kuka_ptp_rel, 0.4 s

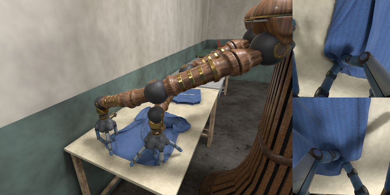R joints -24 66 -92 60 70 -76 -48, 503 360 819, 0 0 -100, -70 71 0, 16, tips 0 -19 178, 145 0 159, 0 18 177, -146 0 157. L joints 27 70 -94 39 79 -72 60, 863 333 817, 0 0 -100, -71 -71 0, 6, tips 0 13 176, 134 0 167, 0 -12 175, -134 0 167. Torso joints 422. Base. Camera 219 1002 1492, 42 -82 -39, -90 -43 -6

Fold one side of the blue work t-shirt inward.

R: PTP_REL {A1 0.05, A2 0.00, A3 -0.02, A4 0.10, A5 -0.03, A6 -0.01, A7 0.06}
R: GRIP(0.4)
R: SET_thumb({thumb_x 0.0, thumb_y 17.3, thumb_z -9.4})
R: SET_index({index_x -9.9, index_y 0.0, index_z 7.9})
R: SET_middle({middle_x 0.0, middle_y -25.0, middle_z -14.4})
R: SET_ring({ring_x 10.1, ring_y 0.0, ring_z 7.9})
L: PTP_REL {A1 0.07, A2 0.01, A3 -0.03, A4 0.17, A5 -0.04, A6 -0.01, A7 0.11}
L: GRIP(0.0)
L: SET_thumb({thumb_x 0.0, thumb_y -6.3, thumb_z -4.0})
L: SET_index({index_x -9.9, index_y 0.0, index_z 6.3})
L: SET_middle({middle_x 0.0, middle_y 8.8, middle_z -3.9})
L: SET_ring({ring_x 8.3, ring_y 0.0, ring_z 5.1})
